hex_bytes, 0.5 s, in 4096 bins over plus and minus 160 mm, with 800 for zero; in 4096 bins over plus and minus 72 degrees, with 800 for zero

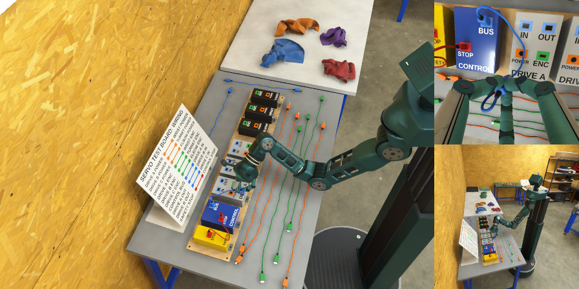R 23 1396 883, -23 97 -7, 66 20 72, 6, tips 0 -13 152, 5 3 148, -13 8 152. Base. Camera 1556, -4 78 62, 100 5 0

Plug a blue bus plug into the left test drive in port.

A607BD9988656F1A4BE378008507BC79A7C07948647C1782800800800
